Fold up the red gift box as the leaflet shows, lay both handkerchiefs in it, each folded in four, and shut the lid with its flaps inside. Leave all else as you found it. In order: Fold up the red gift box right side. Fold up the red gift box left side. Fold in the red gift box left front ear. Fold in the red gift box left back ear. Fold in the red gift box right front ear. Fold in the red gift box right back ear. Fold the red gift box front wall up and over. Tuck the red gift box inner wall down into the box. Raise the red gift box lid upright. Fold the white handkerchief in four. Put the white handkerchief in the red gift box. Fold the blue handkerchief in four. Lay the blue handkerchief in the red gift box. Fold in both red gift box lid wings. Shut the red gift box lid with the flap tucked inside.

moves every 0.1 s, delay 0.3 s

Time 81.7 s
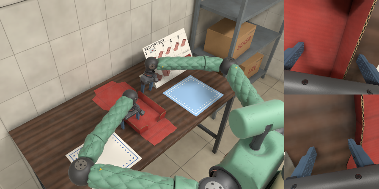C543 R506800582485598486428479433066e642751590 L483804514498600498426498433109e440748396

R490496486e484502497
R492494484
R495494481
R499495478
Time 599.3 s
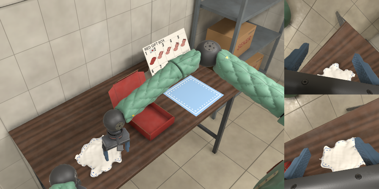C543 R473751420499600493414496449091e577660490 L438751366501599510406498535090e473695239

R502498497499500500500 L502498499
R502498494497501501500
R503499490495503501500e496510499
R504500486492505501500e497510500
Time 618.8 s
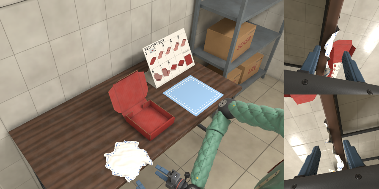C543 R519806436420500560500600500047e623761503 L496806415446500584500400500045e466742278

R491498509 L491499509
R492498508 L492499508
R492497507 L493499507
R493497507 L494498506
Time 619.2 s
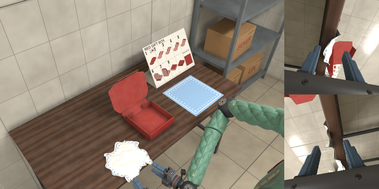C543 R514805440420500561500600500047e623759504 L491806419446500584500400499045e465742279

R495498506 L495498506
R496499505 L496498505
hold
R500498501
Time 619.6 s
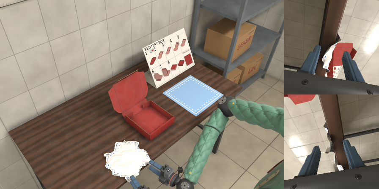C543 R511805443420500561500600500047e622757505 L488806422446500584500400500045e465742281

hold
hold
R501498500500500500486 L501498500500500500488
R501498500500500500473 L501498500500500500475
L501497500
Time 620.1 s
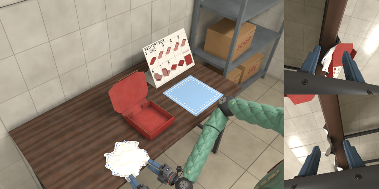C543 R510805444420500560500600500047e622757505 L487806423446500584500400500045e465742281

R501498500500500501488 L501497500500500501479
hold
hold
R501498500500500500497 L502498500
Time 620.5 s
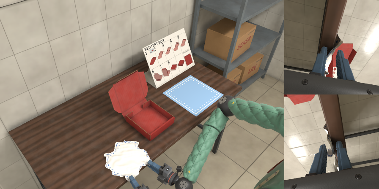C543 R510805444420500560500600500011e622757505 L487805423446500584500400500011e465742281

R501498500500500500495 L502498500500500500495
L501497500500500500495
hold
L501498500
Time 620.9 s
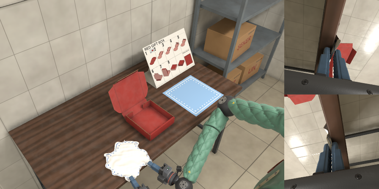C543 R510805444420500560500600500002e622757505 L487805423446499584500400500002e465742281

hold
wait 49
R501496500498500498500e497496502 L501496501497500498500e497494503
R501493500495500495500 L501493501495500495500e495489501
R500491501494500494500 L500490501494500494500
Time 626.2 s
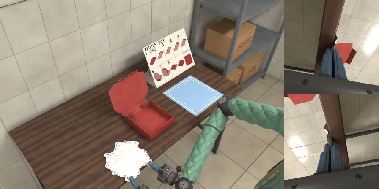C543 R510805444420500560500600500002e622757505 L487805423446499584500400500002e465742281

R500492501493500494500 L500491501493500494500
R499491501492500493500 L500491502492500493500
R498491501492500493500 L500491503492500492500
R497492503491500492500 L498491504491500492500
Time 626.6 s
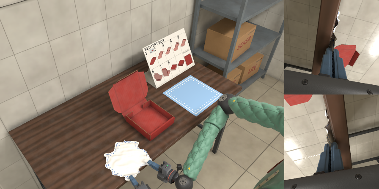C543 R509803445421509560506600493002e622755506 L486803423446509584494400506002e463738281

R497492504490500491500e501489507 L497492505490500492500
R496491505490500491500e501486508 L496492505490500491500
R495491505490500491500e500487507 L496492505489500490500
R495491506489500490500e501487507 L496490506489500490500
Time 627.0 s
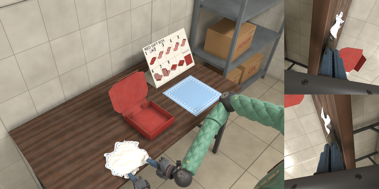C543 R508800445423525558517597481002e624752509 L485800425448525582483403518002e462732279

R496491506488500489500 L496491506489500490500
R495491506488500489500 L496491506488500490500e491475511
R495491506488500490500 L495491505488500489500e491472513
R495490506488500489500 L495489506487500488500
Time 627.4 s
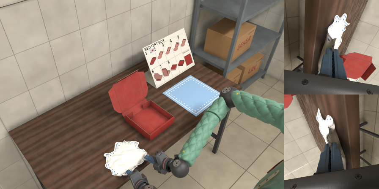C543 R505797448428544553530589467002e625747512 L483797427453544577470410532002e459725280

R496491507487500488500 L495491506487500488500
R495491506487500488500 L496491506487500488500
R494490507487500488500 L495491506486500488500
R494491506486500488500e495484504 L495490506486500487500
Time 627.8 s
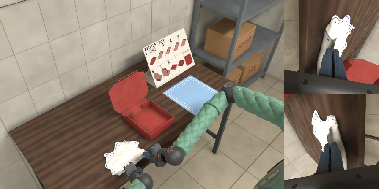C543 R503793450436563544543577453002e625741515 L481794429461563567456423547002e456714284

R495492507486500488500 L495491506486500487500
R495491507486499488500 L495491507485500487500
R494491507486499487500 L495492507485500487500
R493491508485500486500 L494492507485500487500
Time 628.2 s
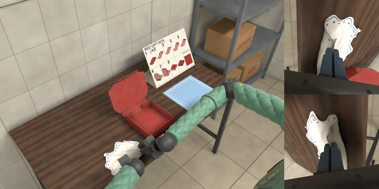C543 R500791453449581530555557439002e625735517 L478791432474580554444442560002e453703290

R493492507485500486500 L494492506485500486500e497483530
R493492508485500487500e492498498 L493491507485500486500e498486532
R493493508485500487500e487498495 L494492508485500487500
R493494509486500487500 L494494508486500487500
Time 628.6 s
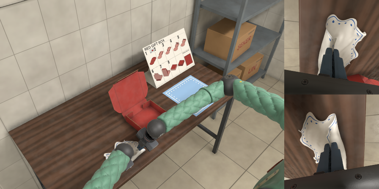C543 R497788456466593512564533431002e623730518 L475788435490593536436467569002e451693299

R493495509487500488500 L494494508487500488500
R493497508488500489500 L493497508487500489500
R492498509488500490500 L493498509488500489500
R491501510489500490500 L492501510489500490500
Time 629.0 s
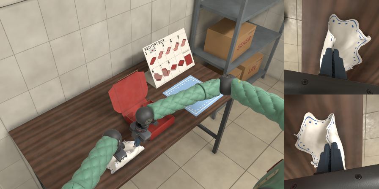C543 R493785460484598492568505427002e618728516 L471785438509598516432494573002e451688310

R491503510489500490500 L491502510489500490500
R490503510490500491500 L491504510489500491500e504510539
R491505511491500492500 L491504510490500492500
R491505510492500493500 L492504510492500493500
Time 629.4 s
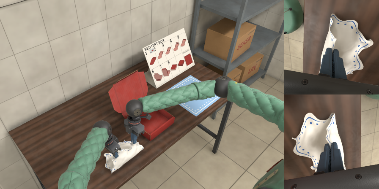C543 R489786464499597476567483428002e613730513 L468786442524597500433517573002e451690320

R492505510493500494500 L493506509493500494500
R492506509494500495500 L493507508494500495500
R493507508495500495500 L493507508495500496500
R494508508496500496500 L493507507496500496500
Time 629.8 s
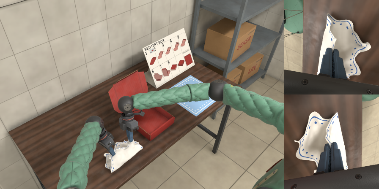C543 R485788468510592463564466431002e606732509 L463788446536593487436534569002e452693332

R494509507497500497500 L494508507496500497500
R494510507497500497500e479502484 L495509506496500497500
R495508506497500497500 L496508506497500498500
R497504505 L497505504
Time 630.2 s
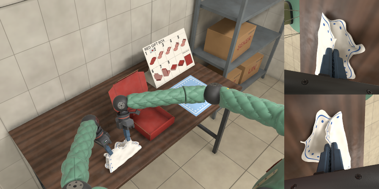C543 R481792472516589456561457434002e600734504 L460792450542589481439543567002e454697341

hold
L502498500500500500500
L502498499
hold
